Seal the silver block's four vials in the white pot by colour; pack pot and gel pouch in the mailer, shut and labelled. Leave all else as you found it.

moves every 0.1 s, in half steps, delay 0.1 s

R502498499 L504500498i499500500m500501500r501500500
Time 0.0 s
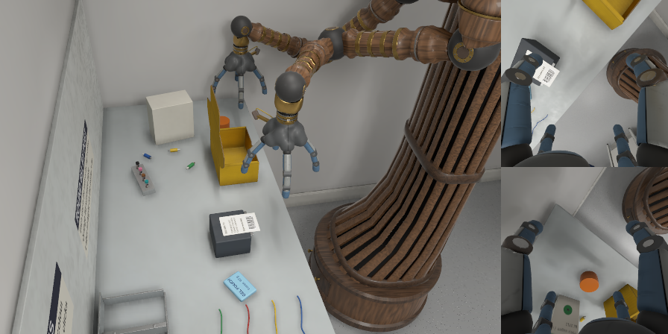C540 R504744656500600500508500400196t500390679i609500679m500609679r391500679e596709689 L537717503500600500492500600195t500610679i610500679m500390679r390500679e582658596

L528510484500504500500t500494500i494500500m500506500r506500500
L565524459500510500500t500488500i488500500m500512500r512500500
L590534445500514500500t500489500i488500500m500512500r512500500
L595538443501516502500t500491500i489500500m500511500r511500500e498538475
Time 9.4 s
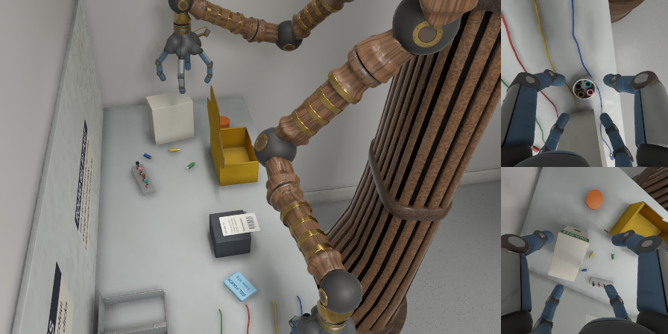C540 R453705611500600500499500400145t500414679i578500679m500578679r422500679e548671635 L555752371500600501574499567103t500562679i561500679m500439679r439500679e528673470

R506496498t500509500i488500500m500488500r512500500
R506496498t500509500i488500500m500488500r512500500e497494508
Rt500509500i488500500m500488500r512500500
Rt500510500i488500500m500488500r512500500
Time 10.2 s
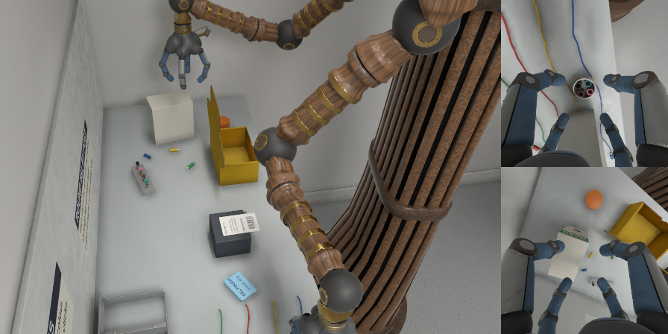C540 R454704611500600500499500400096t500437679i552500679m500552679r448500679e549670636 L555752371500600500574500567103t500562679i561500679m500439679r439500679e528673471

Rt500513499i487500499m500487499r513500499 L502514499t500495500i495500500m500505500r505500500
Rt500513499i487500499m500487499r513500499 L502540499
Rt500513500i494500500m500494500r506500500 L502554499t500495500i495500500m500505500r505500500
Rt500512500i495500500m500495500r505500500 L499552498t500494500i495500500m500505500r505500500
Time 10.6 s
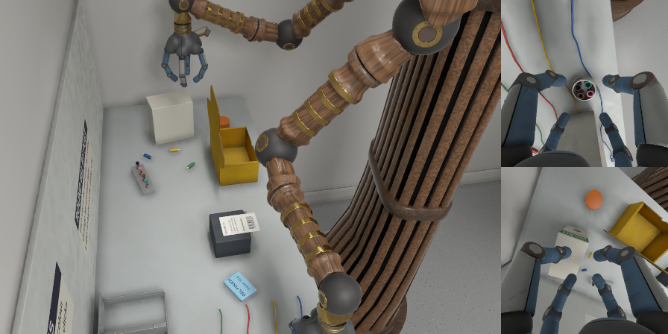C540 R454704611500600500499500400061t500455679i535500679m500535679r465500679e549670636 L555756371500600500574500567097t500558679i558500679m500442679r442500679e529674470

Rt500511500 L500546500t500494500i495500500m500505500r505500500
Rt500505498i489500496m500489496r511500496 L503540501t500494500i495500500m500505500r505500500
Rt500501500i499500500m500499500r501500500 L502528499t500494500i495500500m500505500r505500500e501500497
Rt500503499i496500498m500496498r504500498 L500512500t500494500i495500500m500505500r505500500
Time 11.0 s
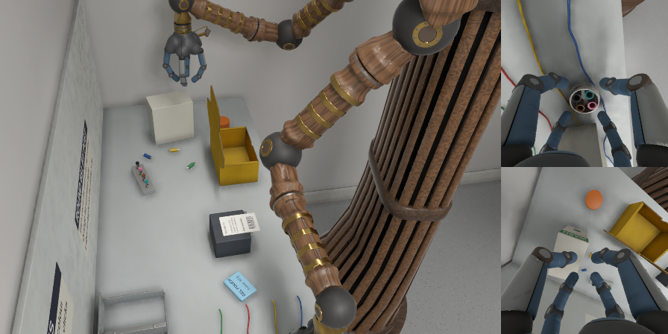C540 R454704611500600500499500400041t500468678i529500678m500529678r471500678e549670636 L555767371500600500574500567084t500551679i553500679m500447679r447500679e532676470

Rt500511496i489500494m500488494r512500494 Lt500494500i495500500m500505500r505500500
Rt500502500i503500501m500503501r497500501 Lt500494500i495500500m500505500r505500500
Rt500502499i496500499m500496499r504500499 Lt500494500i495500500m500505500r505500500
Rt500495503i509500504m500509504r491500504 L502498499t500494500i495500500m500505500r505500500
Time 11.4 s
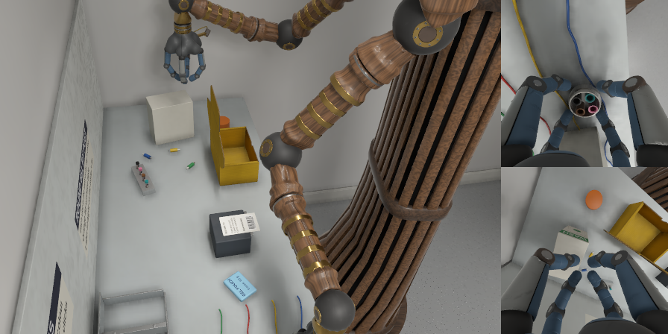C540 R454704611500600500499500400026t500475676i521500674m500521674r479500674e549670636 L555768371500600500574500567071t500544679i547500679m500453679r453500679e532676469

Lt500494500i495500500m500505500r505500500
Lt500494500i495500500m500505500r505500500
Lt500497500i495500500m500505500r505500500
Ri501500501 Lt500500499i495500500m500501500r505500500
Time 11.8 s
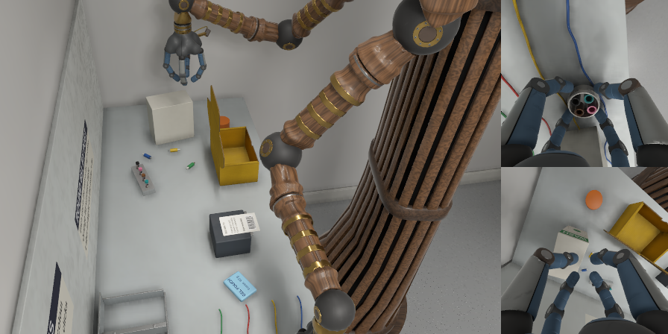C540 R454704611500600500499500400039t500470679i529500678m500528678r472500678e549670636 L555768371500600500574500567060t500537679i541500679m500457679r459500679e532676469

Lt500497499i499500499m500503499r502500499
Lt500493497i494500497m500508497r507500497
Lt500489496i488500495m500514495r512500495
Lt500487495i484500494m500518493r516500494
hold
Li486500495
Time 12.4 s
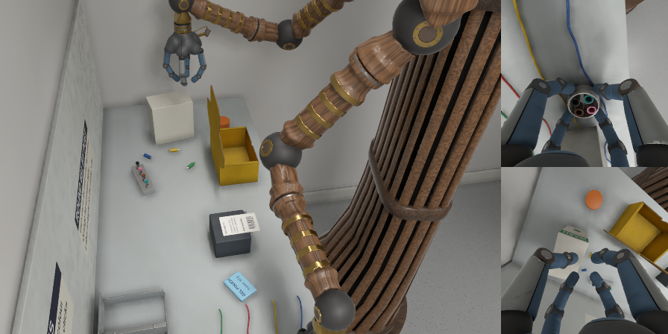C540 R454704611500600500499500400040t500470679i530500679m500529678r471500678e549670636 L555768371500600500574500567057t500536679i538500678m500459679r461500679e532676469

hold
R489514479500502500500e483488507 L498478505t500489496
R463540444500508500500e460468513 L492440512
R448560422500512500500e444470491 L473428533500498500500
R440566415500512500500e442484461 L446442562500496500500
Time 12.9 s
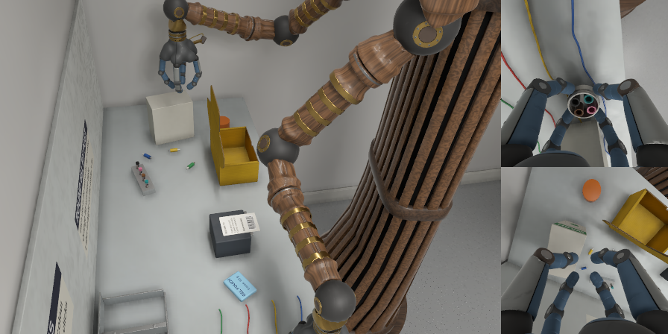C540 R448710603501600500495500400040t500470679i530500679m500529678r471500678e545667637 L553760373500600499574500567057t500536679i539500678m500459679r461500679e530674472

R441566412499512503500e442492444 L428458582502494499500
R443564411499514503500 L425464590502494499500
R444564413499514503500 L424466593502494499500
R444564413500512504500 L423466591502494499500
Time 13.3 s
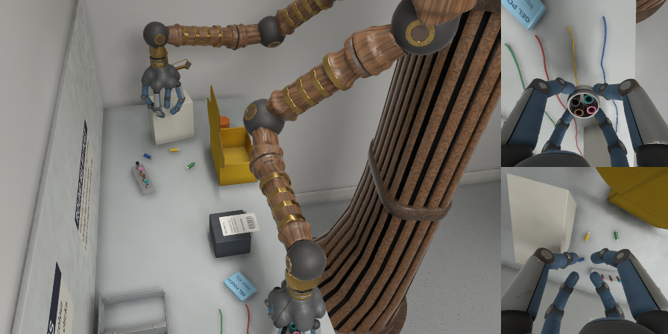C540 R435726584502600500485500401040t500470679i530500679m500529678r471500678e532664627 L537751391500600499571501570057t500536679i539500678m500459679r461500679e521664489

R443564411500512504500 L423470591502494499500e478432587
R445564410500512504500 L423474591e484430585
R445558417500512504500 L428482587502496499500
R454552426500510504500 L435488577503494501500
